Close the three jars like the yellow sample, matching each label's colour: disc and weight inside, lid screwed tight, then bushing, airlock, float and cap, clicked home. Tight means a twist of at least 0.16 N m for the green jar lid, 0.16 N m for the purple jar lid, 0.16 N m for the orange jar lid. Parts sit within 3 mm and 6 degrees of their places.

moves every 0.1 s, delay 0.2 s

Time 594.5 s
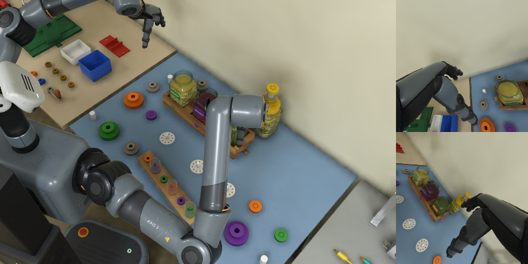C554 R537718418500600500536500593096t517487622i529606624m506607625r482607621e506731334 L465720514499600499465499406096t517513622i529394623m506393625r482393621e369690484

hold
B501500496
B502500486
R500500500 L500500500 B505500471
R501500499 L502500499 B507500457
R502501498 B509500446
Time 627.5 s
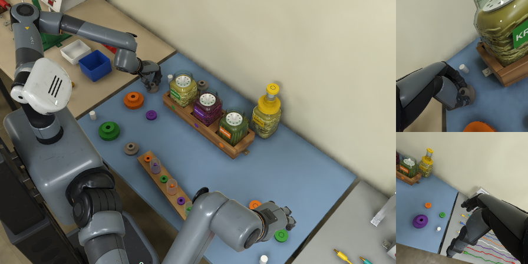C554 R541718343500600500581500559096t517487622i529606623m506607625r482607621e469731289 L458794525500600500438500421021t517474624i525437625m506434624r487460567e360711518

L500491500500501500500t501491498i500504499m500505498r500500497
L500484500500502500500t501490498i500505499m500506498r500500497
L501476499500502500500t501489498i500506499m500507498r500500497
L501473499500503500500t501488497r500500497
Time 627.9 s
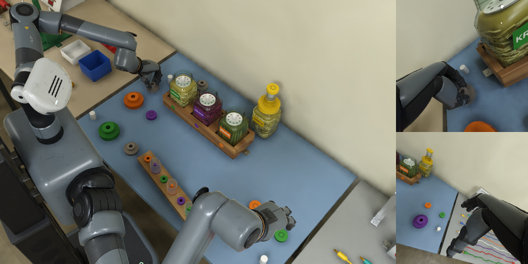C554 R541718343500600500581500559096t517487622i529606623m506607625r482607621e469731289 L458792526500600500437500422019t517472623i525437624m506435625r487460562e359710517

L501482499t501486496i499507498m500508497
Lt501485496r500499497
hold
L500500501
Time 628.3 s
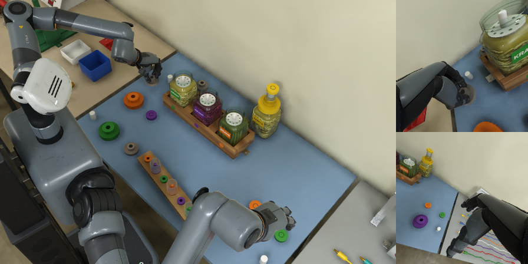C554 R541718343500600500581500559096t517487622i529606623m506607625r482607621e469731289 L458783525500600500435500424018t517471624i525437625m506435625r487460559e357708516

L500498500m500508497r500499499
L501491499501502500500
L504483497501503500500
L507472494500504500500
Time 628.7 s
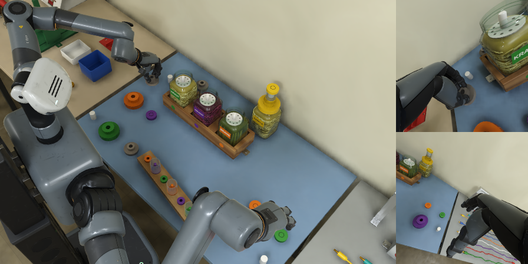C554 R541718343500600500581500559096t517487622i529606623m506607625r482607621e469731289 L458783525500600499435500424018t517471624i525438625m506435625r487458557e357707516

L510462493500504500500
L513457491500504500500e505490499
L516455489500504500500
L520457486500505500500
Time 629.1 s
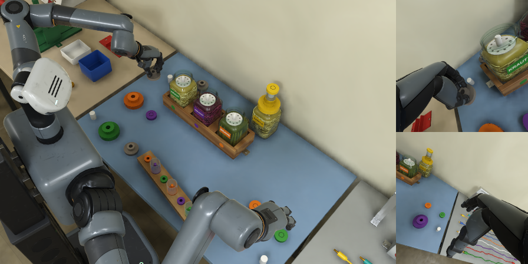C554 R541718343500600500581500559096t517487622i529606623m506607625r482607621e469731289 L461771523500600500431500428018t517471624i525438625m506435625r487458557e356705515

L523462484499504500500
L528472481499504500500
L533483478500504500500
L535495476500504500500
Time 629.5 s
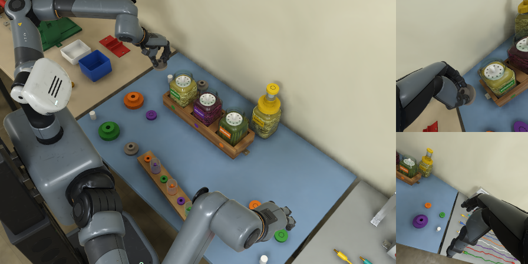C554 R541718343500600500581500559096t517487622i529606623m506607625r482607621e469731289 L471751516501600500426500433018t517471624i525438625m506435625r487458557e366702518

L534503476500504500500
L527505481500505500500
L518503488500504499500e519499500
L509501494500502499500
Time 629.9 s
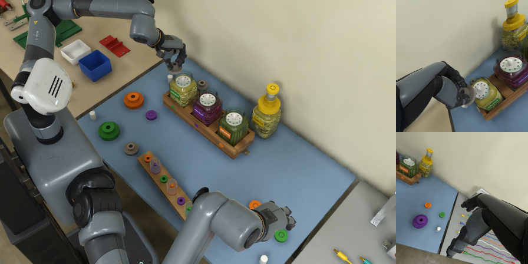C554 R541718343500600500581500559096t517487622i529606623m506607625r482607621e469731289 L485749507500600500422499437018t517471624i525438625m506435625r487458557e380704520

hold
hold
hold
hold
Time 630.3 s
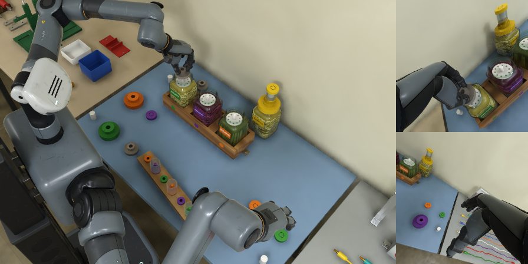C554 R541718343500600500581500559096t517487622i529606623m506607625r482607621e469731289 L490750504500600499420500440018t517471624i525438625m506435625r487458557e385703520

L500502501501500500500
L501505501502500500500
L501509501502500500500
L501512500
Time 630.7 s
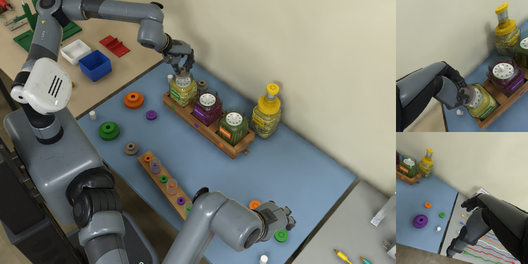C554 R541718343500600500581500559096t517487622i529606623m506607625r482607621e469731289 L490751504500600501420500440018t517471624i525438625m506435625r487458557e385703520

L500513500
L500512500
L500509500
L500506500t501489497i500505498m500507497r500499500
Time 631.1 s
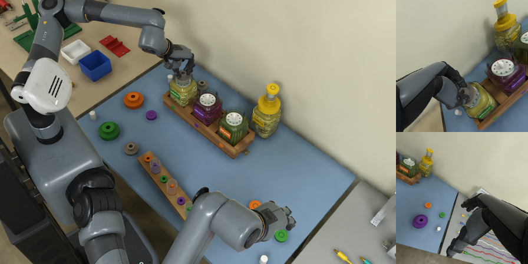C554 R541718343500600500581500559096t517487622i529606623m506607625r482607621e469731289 L490756504500600502420501440018t517471624i525438625m506435625r487458557e386705521

L500503500t500496499i500502499m500502499r500499500
Lt500501500i500499500m500499500r500501500
Lt500501500i500499500m500499500r500501500
Lt500501500i500498500m500498500
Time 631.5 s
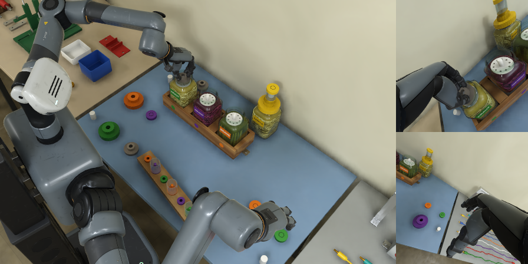C554 R541718343500600500581500559096t517487622i529606623m506607625r482607621e469731289 L490759504500600502420501440019t517472624i525437624m506435625r486457557e386706521

Lt500502500i500497500m500498500
Lt500504500i501494500m500496500r500500502
Lt500503500r500501505
Lr500501505
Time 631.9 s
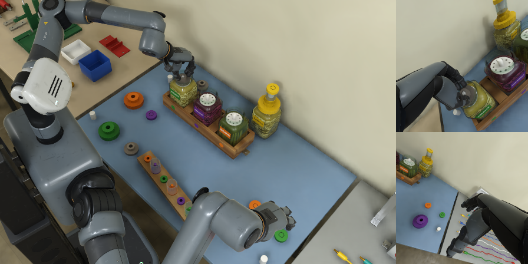C554 R541718343500600500581500559096t517487622i529606623m506607625r482607621e469731289 L490758504500600502420501440024t517474624i525434624m506432625r487458557e386706521

Lt500497500i500501500m500502500r500501508
L500501500t500495500i500503500m500505500
hold
Lt500496500i500503500m500505500
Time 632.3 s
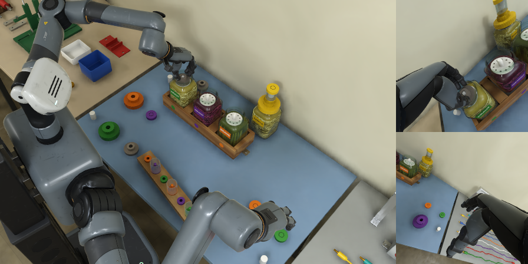C554 R541718343500600500581500559096t517487622i529606623m506607625r482607621e469731289 L490759504500600502420501440023t517473624i525433624m506433625r487460566e386706521

Lt500501500i500503500m500505500
Li500503501m500501500
Li500504501
Li500505500
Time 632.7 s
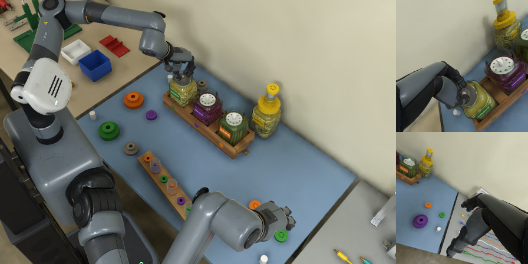C554 R541718343500600500581500559096t517487622i529606623m506607625r482607621e469731289 L490759504500600502420501440018t517472624i525437625m506437625r487460567e386706521

Li499507500m500499500
Li499507500
Lt500497499i500502499m500502499
Lt501492498i500502498m500504498r500500498
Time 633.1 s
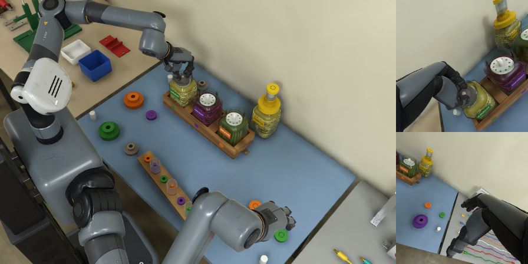C554 R541718343500600500581500559096t517487622i529606623m506607625r482607621e469731289 L490759504500600502420501440017t517472624i525441626m506436625r487460567e386706521

Lt501492498r500500497
Li500502499
L500502500m500502500r500500497
Lt500496499m500503499r500500497
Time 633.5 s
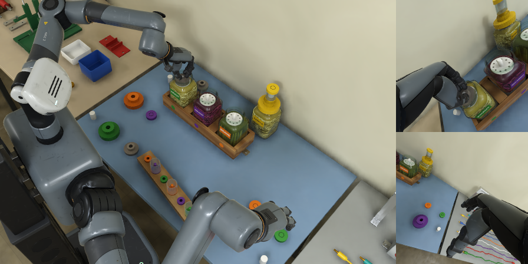C554 R541718343500600500581500559096t517487622i529606623m506607625r482607621e469731289 L490758504500600502420501440010t517468622i524444624m506439624r487459564e386706521

Li500502499r500500497
L501502500m500503499r500500497
hold
Li500501500r500499497
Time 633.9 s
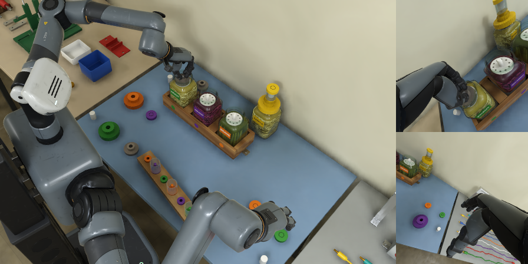C554 R541718343500600500581500559096t517487622i529606623m506607625r482607621e469731289 L490758504500600502420501440009t517467622i524445623m506439624r487459561e386706521

hold
hold
L501501500r500499499
L501500500
L502500500
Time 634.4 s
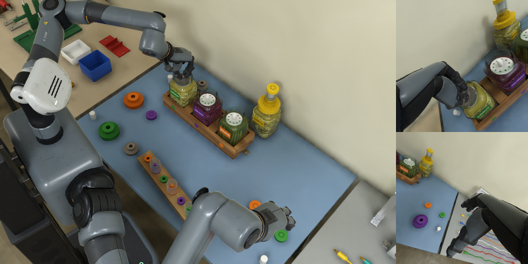C554 R541718343500600500581500559096t517487622i529606623m506607625r482607621e469731289 L490758504500600502420501440009t517467622i524445624m506439624r487458558e386706521

L502500500t500497500m500502499
Lt500499500i500499500
L501500500r500500501
Lt501500500m500501500r500501502
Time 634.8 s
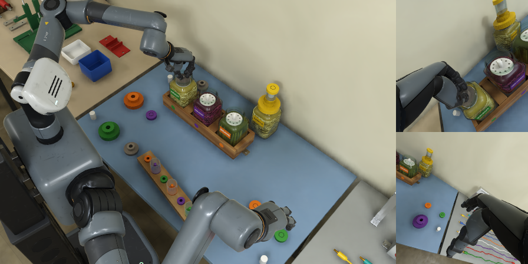C554 R541718343500600500581500559096t517487622i529606623m506607625r482607621e469731289 L491758504500600502420501440009t517467623i524445624m506439624r486458557e387706521

Lr500501503
hold
Lr500500502
hold
Lt500502501i500496501m500498500r500500502
L500500500500499500500t500505501i501491501m500495500r500501504
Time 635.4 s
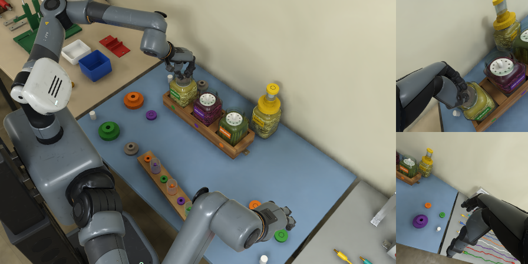C554 R541718343500600500581500559096t517487622i529606623m506607625r482607621e469731289 L491758504500600502420501440009t517467623i524444624m506439624r487459560e387706521

Lt500508501i501488501m500492501r500501505
L500499500500500500500m500494500r500501504
L500497500t500505500
L500496500i500495500m500499500r500500501
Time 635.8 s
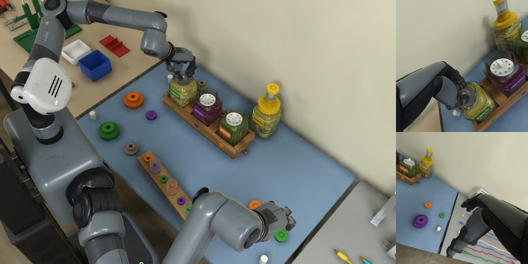C554 R541718343500600500581500559096t517487622i529606623m506607625r482607621e469731289 L491758504500600502420501440024t517474624i525435624m506432625r487460566e387706521

L500497500t500501500
Li500499500
hold
hold
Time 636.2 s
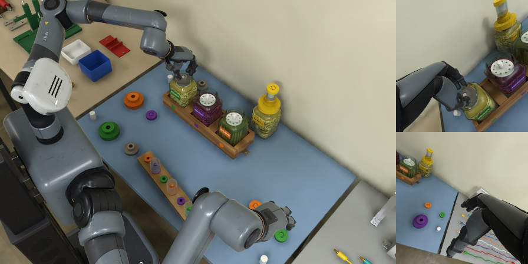C554 R541718343500600500581500559096t517487622i529606623m506607625r482607621e469731289 L491757504500600502420501440029t517476624i526430624m506431625r487460567e387706521

L500490500500498500500
L498481498500495500500t500503500i500498500m500497500
L491480490500490500500t500504500i500496500m500495500
L483486480500486500500t500504500
L475497470500484499500
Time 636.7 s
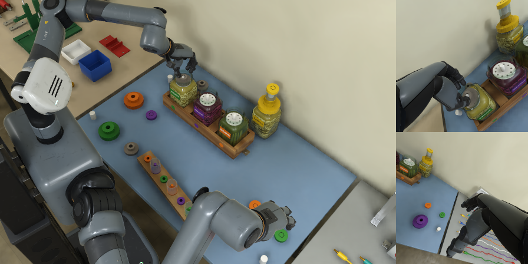C554 R541718343500600500581500559096t517487622i529606623m506607625r482607621e469731289 L491753504500600502422501437030t517477624i526430625m506430625r487460567e388704520

L469508463500483500500i500499500
L467516461500483500500
L467522461499484500500e516497497
L468526461499484500500
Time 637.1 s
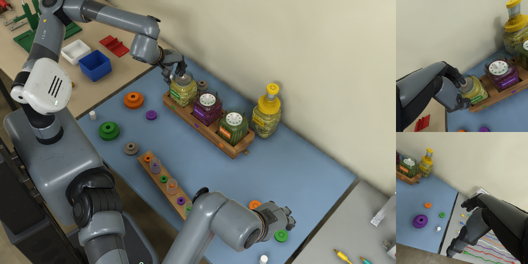C554 R541718343500600500581500559096t517487622i529606623m506607625r482607621e469731289 L481751492501600502439502421037t517480624i526426625m506426625r487460567e389701519

L468528462499484501500
L469529463499484501500e537497489
L469531463499483501500e541487483
L470532463499483501500e546485477
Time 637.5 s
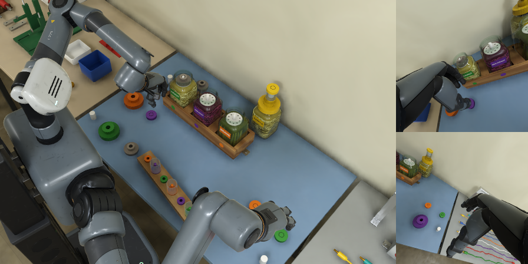C554 R541718343500600500581500559096t517487622i529606623m506607625r482607621e469731289 L467761475501600501460502408038t517480624i526426625m506426625r487460567e398701518

L471533465499484501500e548487472
L473533467499484500500e548488467
L475532470499483500500e545492463
L480526478499483500500e534503472
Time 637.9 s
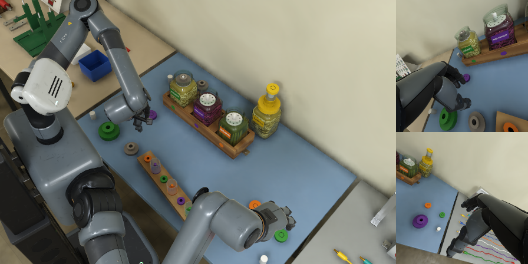C554 R541718343500600500581500559096t517487622i529606623m506607625r482607621e469731289 L454775459500600501484501401038t517480624i526426625m506426625r487460567e418696509

L487518485499485500500e522512485
L493509493499491501500e510510496
L497503498499497501500e503505499
Le500500501
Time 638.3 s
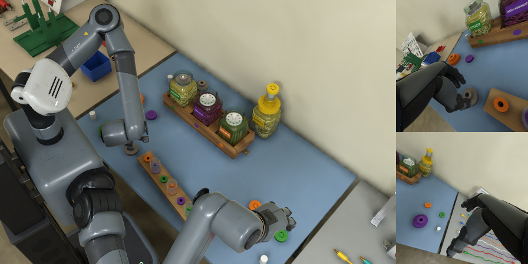C554 R541718343500600500581500559096t517487622i529606623m506607625r482607621e469731289 L445787448500600501510501401038t517480624i526426625m506426625r487460567e434697496

hold
L501501501t500498500i500502500m500502500
L500507503t500495500
L500513506t500498500m500502500
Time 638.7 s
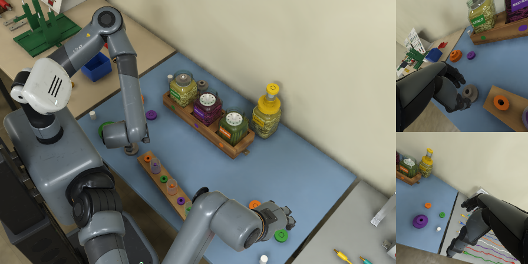C554 R541718343500600500581500559096t517487622i529606623m506607625r482607621e469731289 L444787448500600500511500401038t517480624i526426625m506426625r487460567e434697496

L500514505t500495500i500505500m500505500
L499512502t500496500m500505500
L500508501t500496500i500505500m500505500
L500504500t500496500i500505500m500505500
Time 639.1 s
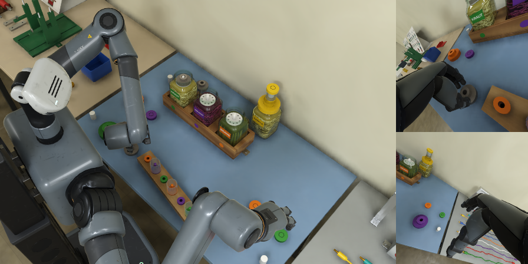C554 R541718343500600500581500559096t517487622i529606623m506607625r482607621e469731289 L444792450500600500511500401031t517477624i526429625m506429625r487460567e435700497

Lt500496500i500505500m500505500
L500500500500499500500t500501500i500505500m500501500
Lt500496499i500501499m500502499
Lt501489497i500503499m500504498r500500498
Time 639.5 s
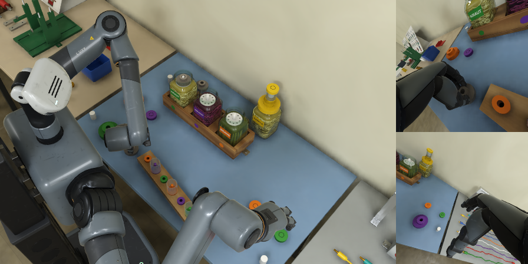C554 R541718343500600500581500559096t517487622i529606623m506607625r482607621e469731289 L444794450500600500511500401021t517473624i525435625m506435625r487460567e436701497

Lt501483495i500505498m500507497r500500497
Li499507498r500500497
Lm500508497r500500497
L500497500500501500500r500500497
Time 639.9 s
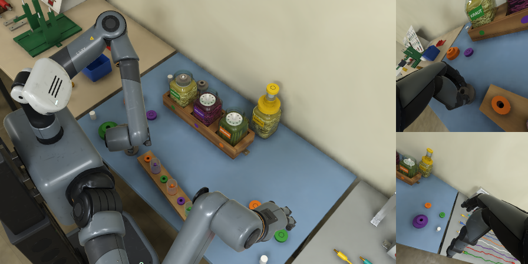C554 R541718343500600500581500559096t517487622i529606623m506607625r482607621e469731289 L444794450500600500512500401019t517471623i525436624m506435625r487460565e436701497

L500492500500502500500r500500497
L503485501500504500500r500500497
L512477502500508500500
L521473502500511500500t502486496r500499497
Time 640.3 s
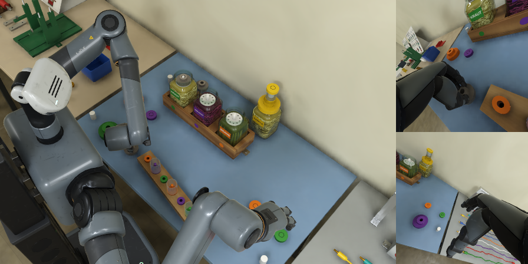C554 R541718343500600500581500559096t517487622i529606623m506607625r482607621e469731289 L444792450500600500511500401018t517471623i525436624m506435625r487460561e435700497

L520478502500509500500
L514487502500505499500
L507494501500503499500r500499499
L502498501500501500500
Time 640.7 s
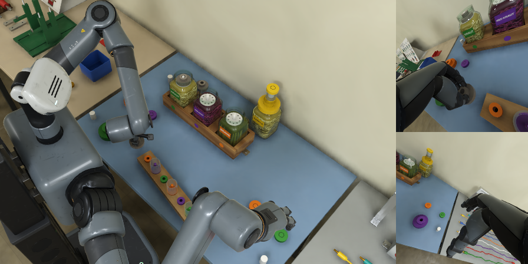C554 R541718343500600500581500559096t517487622i529606623m506607625r482607621e469731289 L451782451500600500498500400018t517471623i525436624m506435625r487459558e430693498

hold
L500500500
L501500500500501500500
L509497501500506500500
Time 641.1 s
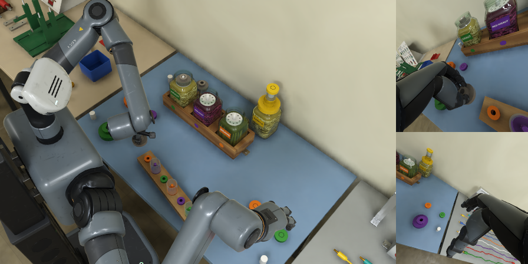C554 R541718343500600500581500559096t517487622i529606623m506607625r482607621e469731289 L453781451500600500495500400018t517471623i525436624m506435625r487458557e429692499

L519493502500510500500
L531486503500512500500
L540480505500513499500
L544475506500513499500
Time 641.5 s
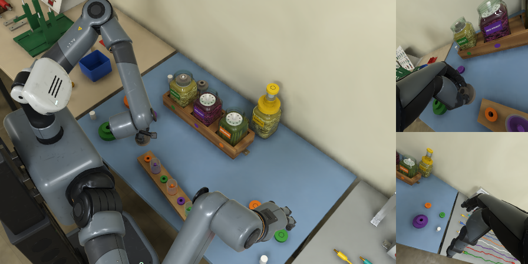C554 R541718343500600500581500559096t517487622i529606623m506607625r482607621e469731289 L459779452500600500485500401018t517471623i525436624m506435625r487458557e427690499

L546473506500513500500
L546471505500513500500
L545470505500513499500
L545471505500513499500
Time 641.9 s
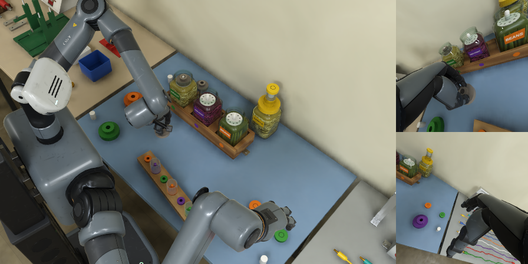C554 R541718343500600500581500559096t517487622i529606623m506607625r482607621e469731289 L476770454500600500468500405018t517471623i525436624m506435625r487458557e425687499

L545471506500513500500
L546473506500513500500
L548476505500513499500
L550481505500513499500
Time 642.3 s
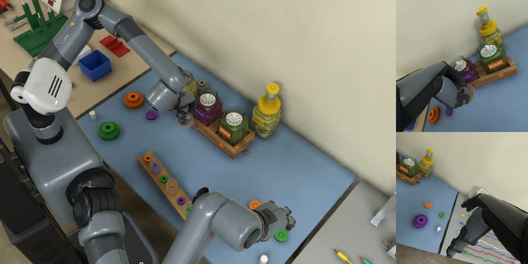C554 R541718343500600500581500559096t517487622i529606623m506607625r482607621e469731289 L499755457499600500448499415018t517471623i525436624m506435625r487458557e426685498

L551486506500513499500
L551493506500513499500
L547501506500513499500
L537506504500513499500
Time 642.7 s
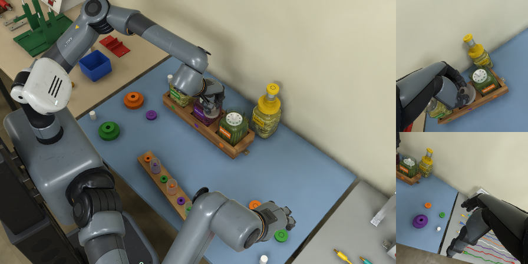C554 R541718343500600500581500559096t517487622i529606623m506607625r482607621e469731289 L521748460499600500432499426018t517471623i525436624m506435625r487458557e433689493

L525508502500512499500
L512505501500507499500
L503502500
hold
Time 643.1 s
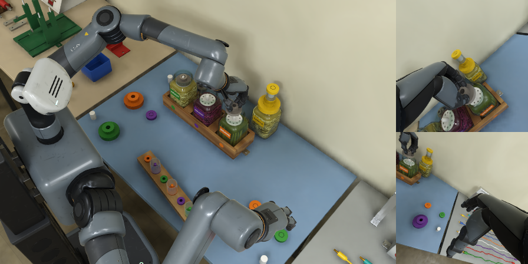C554 R541718343500600500581500559096t517487622i529606623m506607625r482607621e469731289 L535750461499600500421499439018t517471623i525436624m506435625r487458557e437693491

hold
L499503499501500499500
L498506498
L498509498
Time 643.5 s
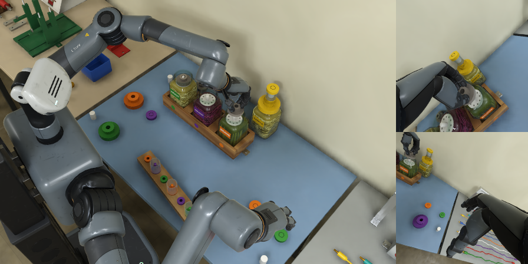C554 R541718343500600500581500559096t517487622i529606623m506607625r482607621e469731289 L536750461500600500420500440018t517471623i525436624m506435625r487458557e437694491

L499512499
L499514500
L500514500
L500510500
